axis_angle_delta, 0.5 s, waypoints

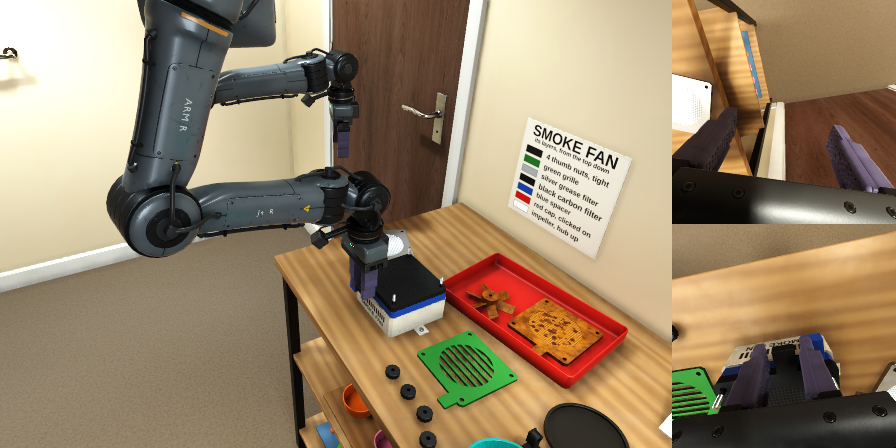R 226 -138 879, 0 0 -100, -34 94 0, 33. L 240 314 991, 0 0 -100, 0 100 0, 94. Base. Camera 89 -836 1482, 10 84 -54, 99 -12 0

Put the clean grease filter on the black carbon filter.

right position: 0.9 1.3 4.2; rotation: 0.00 0.00 1.00 5.9
base: 0.0 0.0 0.0
